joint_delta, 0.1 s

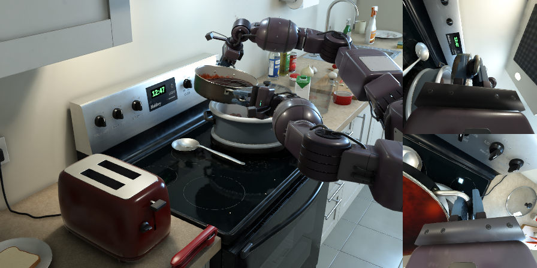R joints -23 105 35 70 -91 72 -8, 506 -797 277, 32 -34 -88, -19 -94 29, 14. L joints 111 3 -78 84 0 -63 -8, 543 -378 305, 76 -65 3, -20 -18 96, 15. Torso joints 218. Camera 845 840 778, -14 -89 -43, -99 15 0

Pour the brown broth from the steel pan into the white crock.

R501500505503493506513486 L505508497506518507483486 T501
